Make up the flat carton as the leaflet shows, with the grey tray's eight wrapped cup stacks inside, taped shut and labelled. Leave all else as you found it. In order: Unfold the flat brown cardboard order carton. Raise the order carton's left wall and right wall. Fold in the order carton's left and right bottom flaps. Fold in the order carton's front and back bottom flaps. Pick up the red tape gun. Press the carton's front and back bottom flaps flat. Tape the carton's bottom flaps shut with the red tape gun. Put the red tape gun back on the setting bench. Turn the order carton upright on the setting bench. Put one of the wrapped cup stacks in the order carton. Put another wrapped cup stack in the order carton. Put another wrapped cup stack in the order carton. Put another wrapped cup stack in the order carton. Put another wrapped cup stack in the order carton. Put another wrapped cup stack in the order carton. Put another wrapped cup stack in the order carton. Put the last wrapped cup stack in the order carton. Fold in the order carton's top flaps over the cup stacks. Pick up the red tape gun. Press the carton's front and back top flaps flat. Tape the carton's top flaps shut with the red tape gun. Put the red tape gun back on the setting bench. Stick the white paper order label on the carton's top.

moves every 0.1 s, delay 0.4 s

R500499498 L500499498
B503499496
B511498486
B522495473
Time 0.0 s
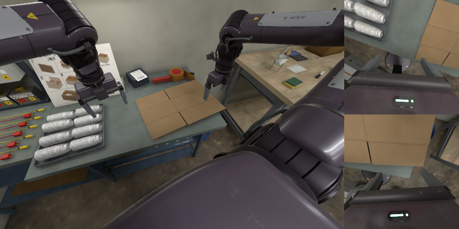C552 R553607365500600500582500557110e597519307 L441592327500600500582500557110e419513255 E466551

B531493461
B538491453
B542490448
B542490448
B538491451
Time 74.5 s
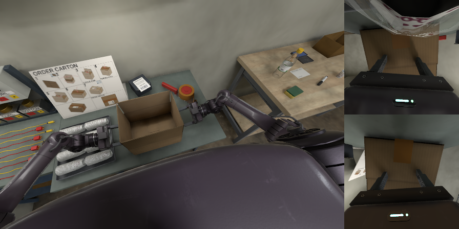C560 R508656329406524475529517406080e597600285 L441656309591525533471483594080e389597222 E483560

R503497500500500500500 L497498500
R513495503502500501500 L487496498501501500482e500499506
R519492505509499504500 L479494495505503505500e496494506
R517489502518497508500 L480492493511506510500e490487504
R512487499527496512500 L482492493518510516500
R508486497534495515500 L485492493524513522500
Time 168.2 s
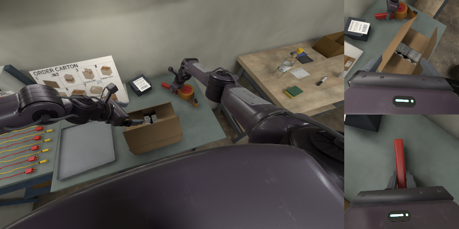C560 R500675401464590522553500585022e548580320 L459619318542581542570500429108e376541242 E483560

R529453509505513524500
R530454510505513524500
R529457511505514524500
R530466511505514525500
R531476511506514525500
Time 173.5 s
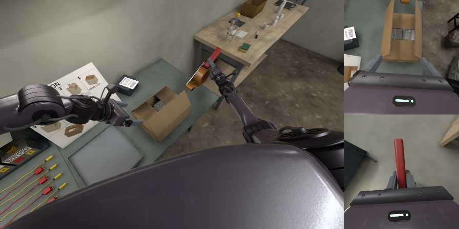C560 R559628422461475589542581541022e581609287 L459619317542581541570500429108e375540241 E483560

hold
R491506496499499502500 L510503508
R482513493498498503500 L520507518500499500500
R480516491497499503500 L527512525
R483514489 L528514527500499500500
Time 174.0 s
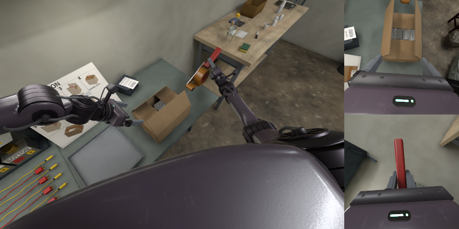C560 R559628422461475589542581541022e582609288 L459619317542581542570500429108e375540241 E483560

R486512486498499502500 L519515516e518505530
R487510485 L506516503
R488508485499500502500 L499516497
R487508486 L498517496500499500473
R492504492499500501500 L498518498
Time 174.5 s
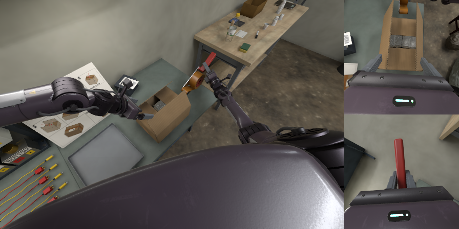C561 R551636417460477589539583539022e578612284 L471625329541581542571500430108e384543260 E483560

L498520499500500500460
R500499500 L499520499500500500490
L499519498500500500490
L499519498500500500490
L499520498500500501472e505507507
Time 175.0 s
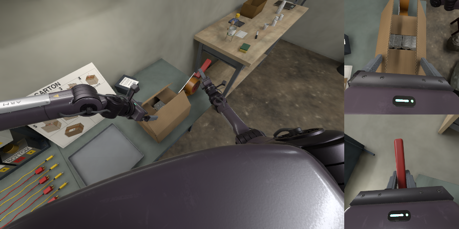C560 R546641413460478589537585538022e576614282 L472634330541581542572500430108e385548262 E483560

L499522497
L499519497
L498516497
L498513498499500500500
hold
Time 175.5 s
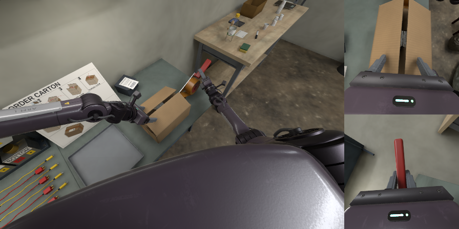C560 R546641413460478589537585538022e576614281 L472644330541580543572501430072e387553264 E483560

R499498499 L498507498
hold
hold
hold
hold
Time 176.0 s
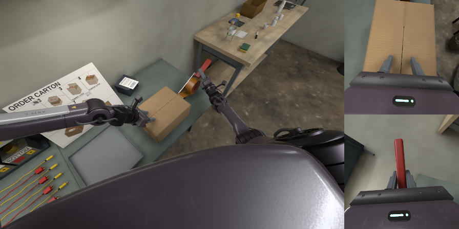C560 R546640413460478589537585538022e576614282 L472648330542580543572500430049e387555265 E483560

R499499500
hold
hold
hold
hold
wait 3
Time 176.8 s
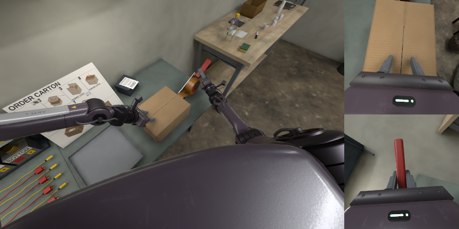C560 R546641413460478589537585538022e575614282 L472648330542580543572500430049e387555265 E483560

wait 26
R495499495
R490500490
R489500488
R490498489500501501500
R491488491501500500500
R490480492501499500500
R492475493501499500500
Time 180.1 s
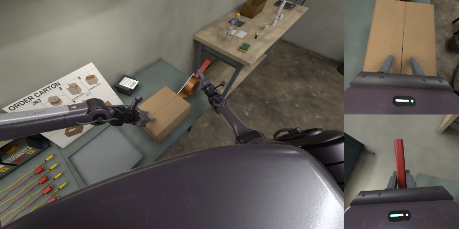C560 R543641410460478589537585538022e575616279 L472648330542580543572500430049e387555265 E483560

R493473494501499500500
R493472495501500499500
R493472494502500498500
R492466493505499496500
R490461491508499492500e515494498
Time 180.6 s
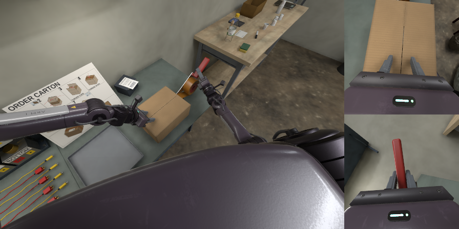C560 R541632407460475588542580542023e578616274 L472648330542580543572500430049e387555264 E483560

R485461486511500490500e516494497
R481467481512500489500e512496495
R477475476513500488500
R474482473513500487500
R468486469512500488500
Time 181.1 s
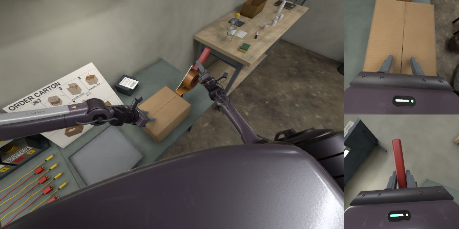C560 R537614404456470584551569551023e586614271 L472648330542580543572500430049e387555265 E483560

R464489465512500488500
R462491462512500488500
R462493462511499488500
R461494462511499487500
R463495464511500487500 L498505498499500501540
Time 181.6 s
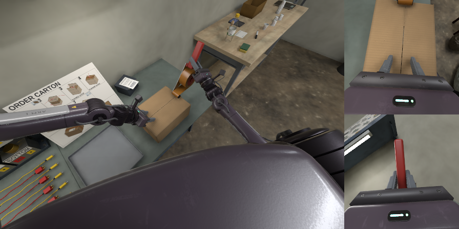C560 R523602390449461577563543564022e589614266 L472648331542580543572500430049e387555265 E483560

R470498470509500489500 L496499497499501501540
R477501478507499491500 L495491498501503501540
R481502481506499492500 L493486507507512499540
R484504482505500493500 L491486516514523497540e494494492
R484505483504500493500e503497503 L490488521518528497529
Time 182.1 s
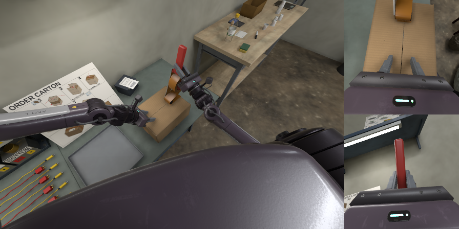C560 R503596370441457569569517570022e591613262 L472648331542580543572500430049e387555265 E483560

R484505484504500493500 L490489522519530496500
R485506484505500493500 L490489523520531496500
R485506484504500494500 L489490522520531496500
R484506484504499493500 L489489521520530496500
R484506484504499493500 L490491518518529496500
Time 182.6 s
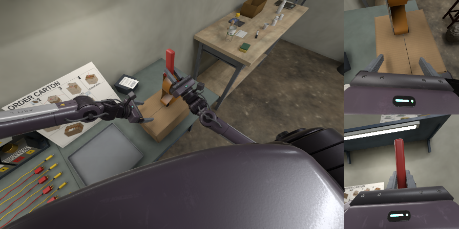C560 R494594360437457564570503571022e592613262 L468642338559569541543515411110e384552262 E483560

R483507482504500493500 L492497514515524497500
R481507480505500493500 L495503510511517498500
R478508476506499492500 L498511504505509499500
R477508476505499492500 L499516500
R485508485502500495500 L500512499
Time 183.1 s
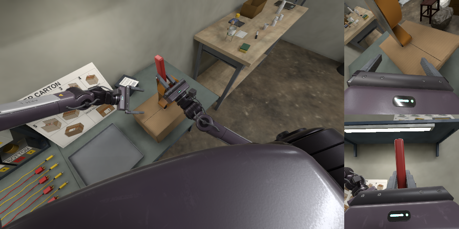C560 R486593352433457560570489570022e592613262 L461637349582553522493547412110e391555269 E483560

hold
R499507501
L500509499501499501500
L500509499
hold
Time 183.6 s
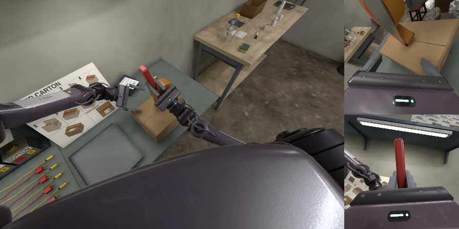C560 R476593343429457556569474568022e590614263 L460640352586549514484553417108e395559274 E483560

hold
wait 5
R490510491502499496500
R479512480505500493500
R469516471507500490500
R463518464508499488500
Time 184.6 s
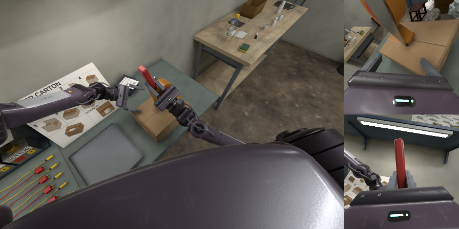C560 R476593343428458556568474568022e590614263 L460640352586549514484552416108e395560274 E483560

R461519461509499488500
R460518461509499489500
R461518462508499490500
R462517462508500490500
R463518462508500491500
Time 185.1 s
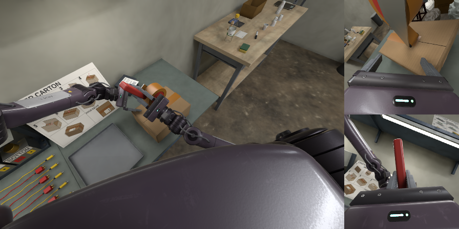C560 R460598327421463548561448560023e586616264 L460640352586549514484552416109e395560274 E483560

R464517463508499492500
R465519464508499490500
R466522465510500489500
R468528467513500487500
R470533470515500484500
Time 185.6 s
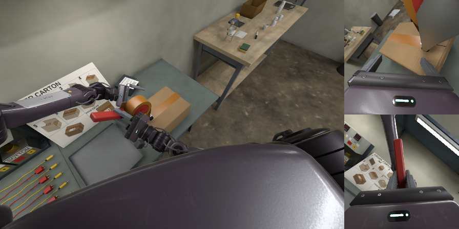C560 R440606306414471541548426547023e574621262 L460640352586549514484552416109e395560274 E483560

R475539474516500483500
R481543479517500483500
R488545486517499483500
R494542493515499485500
R501531500511500489500
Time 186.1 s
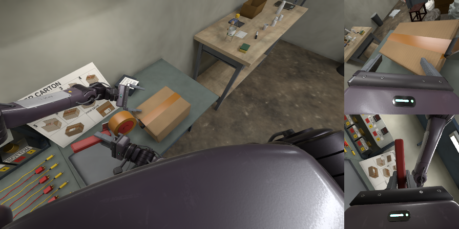C560 R423623288408485536525406525022e562623261 L461640352586549514484552416108e396560274 E483560

R505518504507500493500
R505511505
R504510505
R504510506
R505510506500502500500
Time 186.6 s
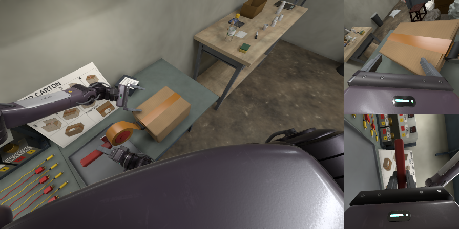C560 R419641285406498533503400503022e558623262 L461640352586549514484552416108e396560274 E483560

R505509506500502501500
R505507506499502501500
R505494506495502505500
R506480507491501510500
R511467511486501514500
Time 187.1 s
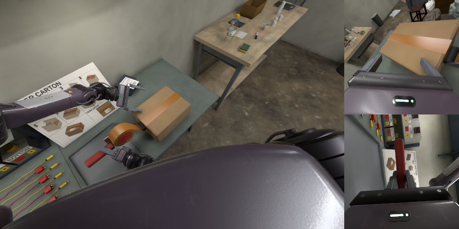C560 R420648285405498532503400503022e558623263 L461640352586549514484553416108e396560274 E483560

R517459516481501518500
R522456521479501521500e516499496
R526456525479501522500
R527456527479500523500
R527459527480500522500
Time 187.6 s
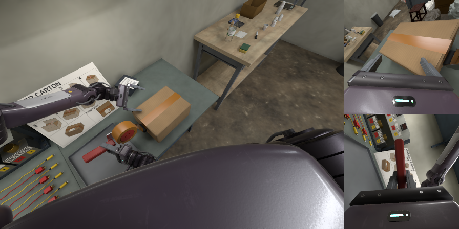C560 R423638288407487535521405523022e559623261 L461640352586549514484552416109e396560274 E483560

R522471522485500516500
R516485516492500508500
R512493512497500504500
R511496510499501502500
R507499506
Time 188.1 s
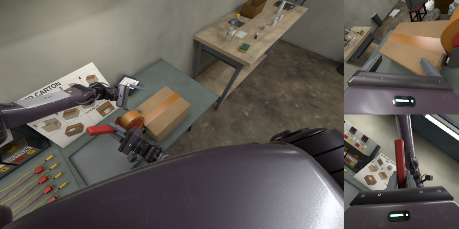C560 R437615303418466546556441558022e568623255 L460640352586549514484552416109e395559274 E483560

hold
hold
hold
hold
hold
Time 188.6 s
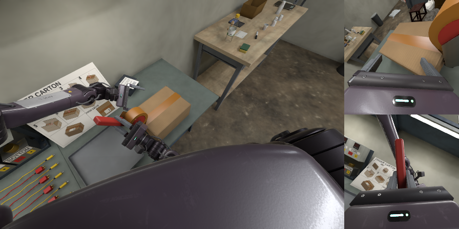C560 R441613307420464547559447561022e570622255 L461640352586549514484552416108e396560274 E483560

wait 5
R496494496500501500500
R492483492498501502500 L499507499
R499466498495500505500 L495497498
R511453510494500506500 L490486496
R519449517494500507500 L489477495
R524452521493500508500 L490475494
R533466528494500507500 L490481490
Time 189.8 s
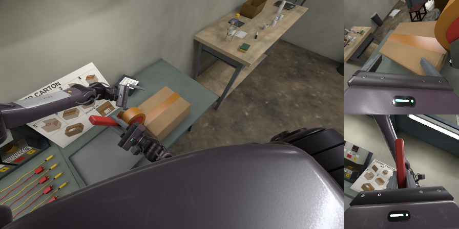C560 R440605305422463550562453563022e568623252 L460639351586549514484552416110e395559272 E483560

R540481536495500506500 L491489486
R543489541495500506500 L491494485
R544492543495500507500 L491495485
R544494543495500506500 L490495485
R545494542495501505500 L490495484500500500470
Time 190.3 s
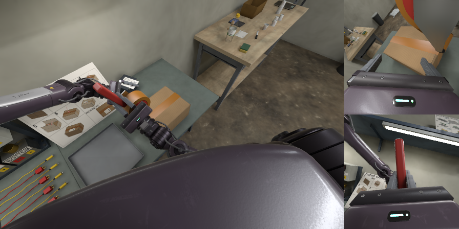C560 R455585320426460555567471568022e577620254 L453630347585550516484553417110e388551266 E483560

R545496541494501504500 L490495483499499500500e489499486
R544501539494500501500 L491495483498497500500e488501483
R544512534493499491500 L492495484494491501500e487498479
R545524529492498481500 L494494485491485502500
R547531525492498476500 L495494485489482503500
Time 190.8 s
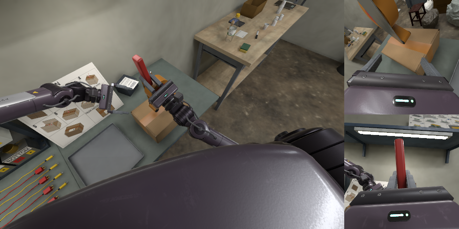C560 R479582344431459560569486571022e590615258 L447627339585550516485553417110e382548257 E483560

R547534524491498474500 L494494484487481503500
R546535523491497473500e536444521 L493494484487480502500
R547535524491497473500e528444522 L493495485487480502500
R547535524491497473500e518450522 L492495485487480503500
R547535523491497472500 L492495484488481503500
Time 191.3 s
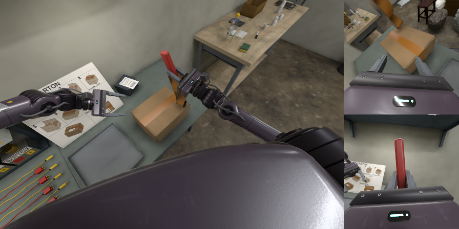C560 R503596360421495561560477576022e613593265 L443624331577557529508537407080e375545242 E483560

R550534522491497472500 L492495483488481503500
R552534521491497472500 L493495482487480502500
R552533521491497472500 L493494482487480502500
R550532520491497473500 L492495483488481503500
R541527516492497477500 L493496486489484503500
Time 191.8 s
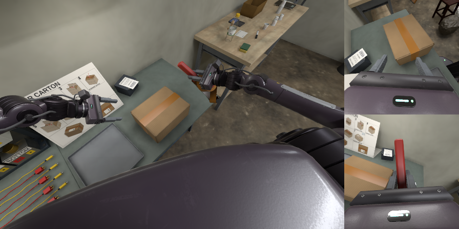C560 R529616374427545552540466585022e622568276 L439622322560569541542516411080e372544227 E483560

R530520512494497481500 L495497488491488501500
R515511505497498489500 L496498493496493500500
R503502499499500495500 L498499496499498500500
R499499497500500498500
hold
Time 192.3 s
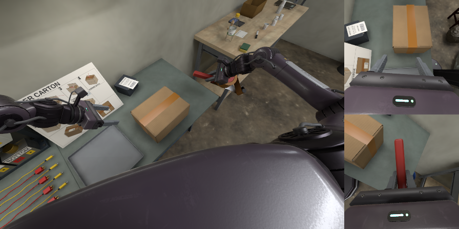C560 R554632385452579539520466592022e615572288 L435619315543580541569501427080e371543221 E483560

R499499498
hold
R499498498500500498500
B500498502
B500493509
